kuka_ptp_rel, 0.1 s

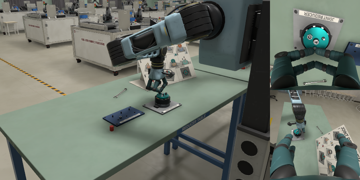R joints 1 65 18 125 -69 74 -141, 418 -217 345, 30 76 -57, 95 -22 21, 112, tips 19 -66 131, 19 66 131, -19 66 131, -19 -66 131. L joints 65 24 -92 102 65 -83 -1, 386 30 60, 0 0 -100, -16 99 0, 0, tips 19 8 108, 19 -9 108, -19 -5 107, -19 5 107. Torso joints 773. Base. Camera -345 885 525, 67 -64 -37, -70 -72 -1

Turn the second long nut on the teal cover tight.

L: PTP_REL {A1 0.21, A2 -0.17, A3 -0.20, A4 -0.19, A5 0.21, A6 0.11, A7 -2.21}
L: GRIP(0.0)
L: SET_index({index_x 0.0, index_y 1.0, index_z -1.0})
L: SET_middle({middle_x 0.0, middle_y 1.1, middle_z -1.1})
